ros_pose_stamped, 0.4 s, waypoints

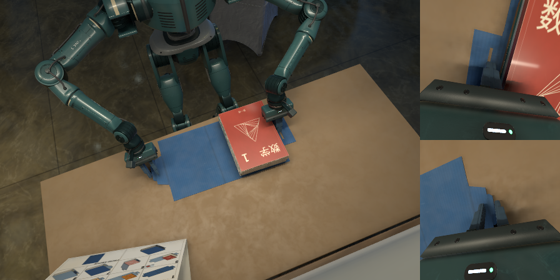R 525 -299 820, 45 13 -89, -1 -99 -15, 22. L 521 222 816, 34 0 -94, -1 -100 -1, 0. Base. Camera 1018 -134 1878, -46 7 -89, 32 94 -9
right_pose: {position: {x: 0.5245, y: -0.2994, z: 0.8199}, orientation: {x: -0.971, y: 0.025, z: -0.228, w: 0.073}}
right_gripper: {position: 0.0220}
left_pose: {position: {x: 0.5214, y: 0.2221, z: 0.8164}, orientation: {x: -0.985, y: 0.007, z: -0.175, w: 0.004}}
left_gripper: {position: 0.0000}
base: {forward: 0.0000, left: 0.0000, turn_left: 0.000}

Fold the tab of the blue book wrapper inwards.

right_pose: {position: {x: 0.5246, y: -0.2907, z: 0.8217}, orientation: {x: -0.973, y: 0.002, z: -0.227, w: -0.029}}
left_pose: {position: {x: 0.5215, y: 0.2222, z: 0.8116}, orientation: {x: -0.985, y: 0.007, z: -0.173, w: 0.003}}
left_gripper: {position: 0.0005}
base: {forward: 0.0001, left: 0.0000, turn_left: 0.000}
